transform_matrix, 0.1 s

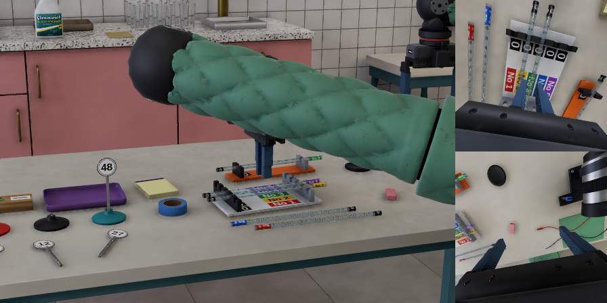R 802 24 210, 0 0 -100, 0 -100 0, 110. L 799 408 69, 0 0 -100, 99 15 -1, 18. Camera -703 850 574, 93 -22 -28, -23 -97 0
right matrix: 1.000 0.000 -0.002 0.802 0.000 -1.000 -0.002 0.024 -0.002 0.002 -1.000 0.210; gripper: 0.110
left matrix: -0.147 0.989 -0.005 0.799 0.989 0.147 -0.004 0.408 -0.003 -0.006 -1.000 0.069; gripper: 0.018

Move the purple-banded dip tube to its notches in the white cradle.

right matrix: 1.000 -0.001 -0.001 0.802 -0.001 -1.000 -0.001 0.025 -0.001 0.001 -1.000 0.211
left matrix: -0.146 0.989 -0.003 0.801 0.989 0.146 -0.003 0.409 -0.003 -0.003 -1.000 0.068
